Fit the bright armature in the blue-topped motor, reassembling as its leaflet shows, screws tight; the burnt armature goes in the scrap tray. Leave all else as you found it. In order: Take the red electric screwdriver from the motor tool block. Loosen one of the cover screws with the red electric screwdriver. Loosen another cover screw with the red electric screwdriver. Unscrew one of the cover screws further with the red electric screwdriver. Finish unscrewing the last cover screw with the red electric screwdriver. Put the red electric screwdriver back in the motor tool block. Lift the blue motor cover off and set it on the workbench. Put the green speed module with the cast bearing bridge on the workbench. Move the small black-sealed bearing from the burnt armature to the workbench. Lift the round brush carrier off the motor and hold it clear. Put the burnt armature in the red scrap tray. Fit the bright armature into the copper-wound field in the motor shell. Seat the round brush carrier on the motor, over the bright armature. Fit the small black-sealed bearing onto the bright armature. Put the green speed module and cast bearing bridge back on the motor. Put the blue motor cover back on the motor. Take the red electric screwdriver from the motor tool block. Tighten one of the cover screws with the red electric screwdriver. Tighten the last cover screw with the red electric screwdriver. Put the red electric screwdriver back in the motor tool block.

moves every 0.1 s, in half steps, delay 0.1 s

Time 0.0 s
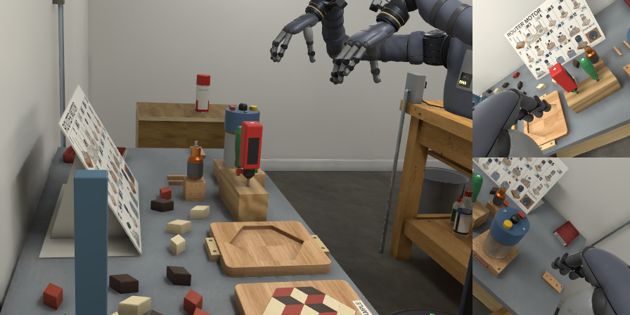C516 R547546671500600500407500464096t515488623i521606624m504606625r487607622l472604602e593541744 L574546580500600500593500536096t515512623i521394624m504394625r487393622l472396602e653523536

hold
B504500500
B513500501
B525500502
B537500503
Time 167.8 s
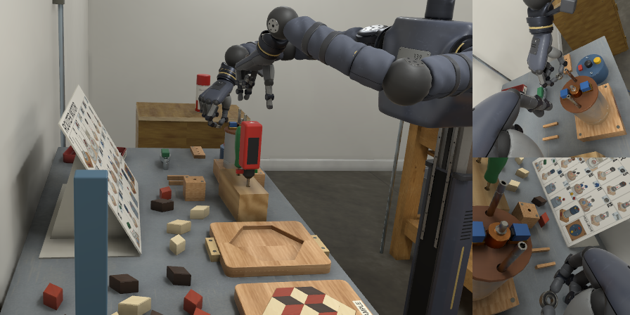C516 R493594643500600500445500417008t518530607i518562608m506545564r490542558l478541553e545542733 L517565594501600500553500415096t515512623i524394624m506394625r490460566l478461560e587539526

R539420461
R543434457
R545452455
R541472459
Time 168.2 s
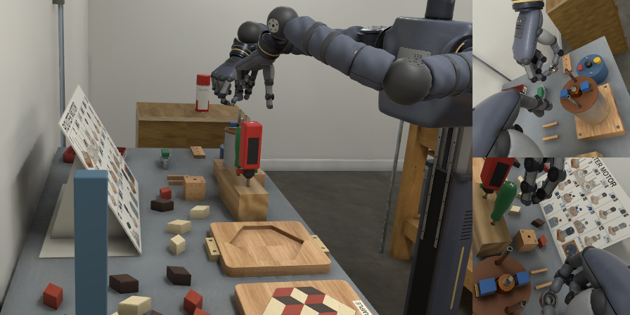C516 R501577635500600500445500417008t518530607i518562608m506545564r490542558l478541553e542538730 L517565594500600500553500415096t515512623i524394624m506394625r490460566l478461560e587539526

R535490465
R522516478
R510534490
R502534498
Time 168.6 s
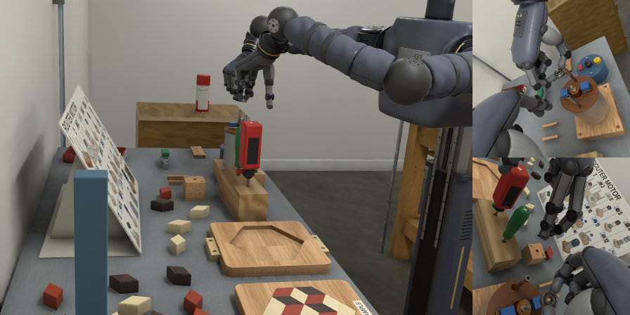C516 R509575627500600500445500417008t518530607i518562608m506545564r490542558l478541553e539537726 L517565594500600500553500415096t515512623i524394624m506394625r490460566l478461560e587539526

R502526500
hold
hold
R500500500
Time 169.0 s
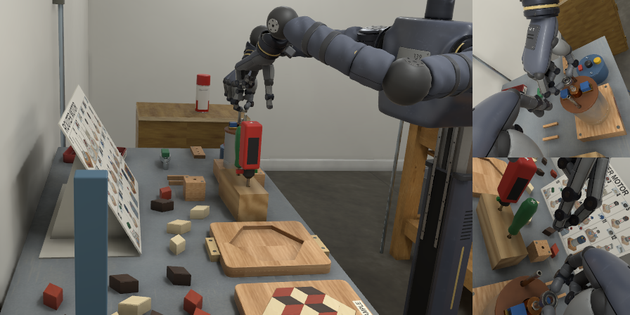C516 R509580627500600500445500417008t518530607i518562608m506545564r490542558l478541553e539540726 L517565594500600500553500415096t515512623i524394624m506394625r490460566l478461560e587539526

hold
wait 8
R500500500 Lt500498501i500501500m500501500
R500508500502500494500 Lt500486501i500509501m500510500
R498518500504500488500e492494488 Lt500484501i500513501m500513500
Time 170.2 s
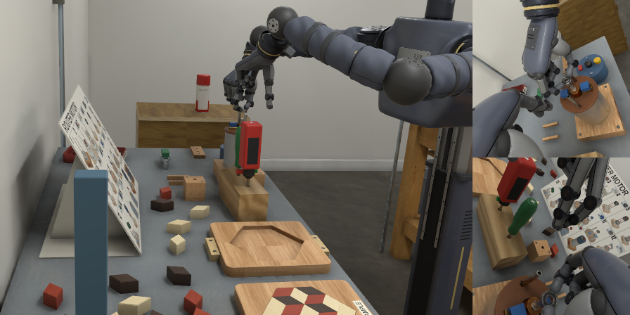C516 R509580627500600500445500417008t518530607i518562608m506545564r490542558l478541553e539540726 L517565594500600500553500415096t515511623i524397625m506395625r490460566l478461560e587539526

R496522500504500488500e494498492 Lt500488501m500512500
R498518498502500492500 Li500509499m500512500
R500518500502500494500 Li500510499m500512500
R500514500t500503498i501495499 Lt500499498i500511500m500512500
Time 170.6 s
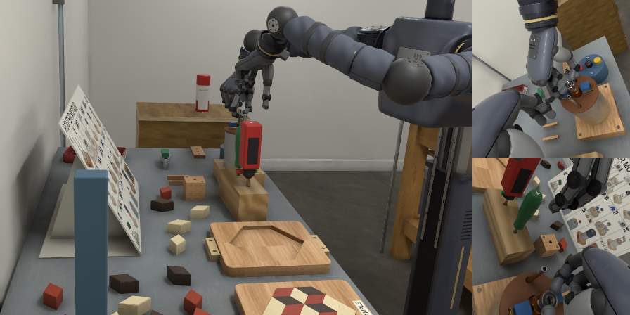C516 R509585627508600503445507417008t518530607i518562608m506545564r490542558l478541553e538540724 L516565594500600500553500415069t515496626i524411625m506412625r490460566l478461560e587539526

Lt500493499i500513500m500512500
R500502500 Lt500491499i500513500m500512500
Lt500490500i500510500m500505500
Lt500489500i500505500m500505500
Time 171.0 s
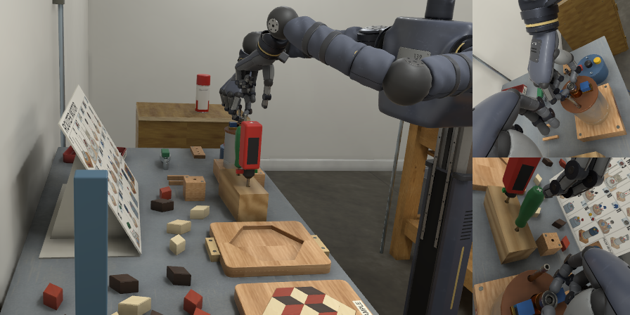C516 R509586627509600503445508417008t518530607i519562609m506545564r490542558l478541553e538540724 L517565594500600500553500415050t515490624i524425625m506426625r490460566l478461560e587539526

Lt500489500i500502500
Lt500499500i500502500m500502500
Lt501496499i499504499m500504499r500500499l501499498
Lt500496500i499500500m501500500r499500500l501500500
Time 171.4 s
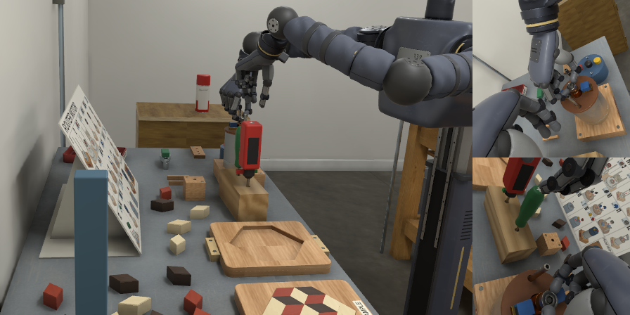C516 R509586627509600503445508417008t518530607i519562609m506545564r490542558l478541553e538540724 L517565594500600500553500415035t515480624i524431625m506430625r490460566l478461560e587539526

R500504500 Lt500494500i500501500m500501500r500500499l501500500
R500508500 Lt500500501i501498501m500499501r500500501l500500501
Lt500499500
R500502500
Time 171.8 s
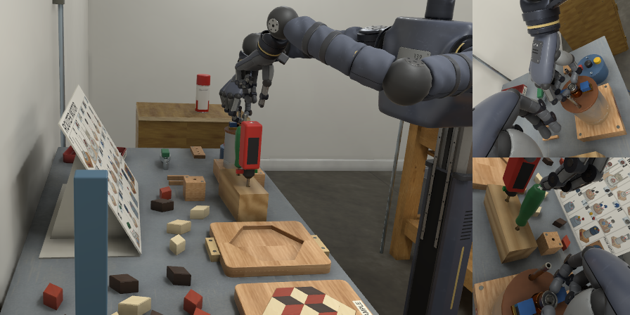C516 R509587627509600503445508417008t518530607i519562609m506545564r490542558l478541553e538541724 L517565594500600500553500415029t515476624i524432625m506431625r490460566l479461559e587539526

Lt500499500
hold
hold
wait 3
R500502500
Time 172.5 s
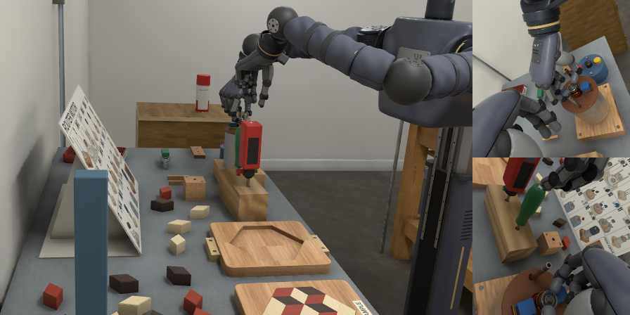C516 R509588627509600503445508417008t518530607i519562609m506545564r490542558l478541553e538541724 L517565594500600500553500415030t515475625i524431626m506431626r490460566l479461560e587539526

hold
hold
Rt500502498i500496498
Rt500501499i500498499
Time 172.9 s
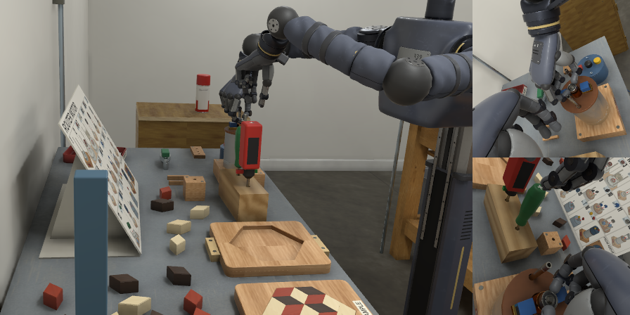C516 R509588627509600503445507417008t518530607i519562609m506545564r490542558l478541553e538541724 L517565594500600500553500415030t515475625i524431626m506431626r490460566l479461560e587539526

Rt500499500i500501500
Rt500498500i500502500
Rt500496500i500503500
Rt500495501i500504500
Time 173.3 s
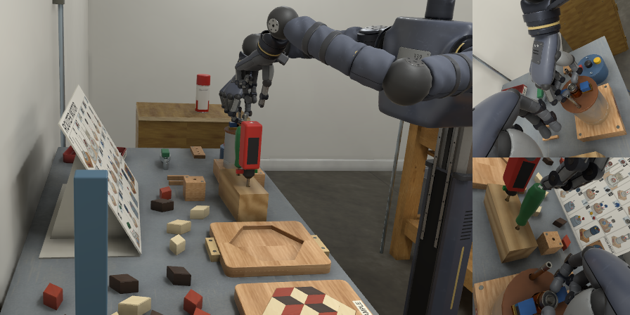C516 R509588627509600503445508417010t518529607i518563609m506545564r490542558l478541553e538541724 L517565594500600500553500415030t515475625i524431626m506431626r490460566l479461560e587539526

Rt499494501i499508500m500499504r500500502l500499502
Rt499497500i499506499m500500506l500499504
Rm500500506r500499506
Rt500500499m500500506l500500503
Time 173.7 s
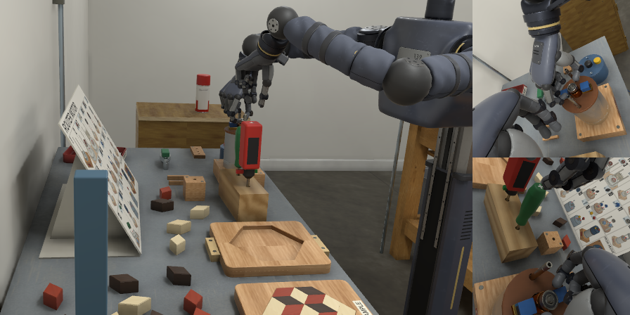C516 R509588627509600503445508417019t517523607i517571608m506544569r490542560l478540555e538541724 L517565594500600500553500415030t515475625i524431626m506431626r490460566l479461560e587539526

R500498500r500499504
R500486500l501500502
R500470500m500500501r500499502l501499502
R502462500l501500501
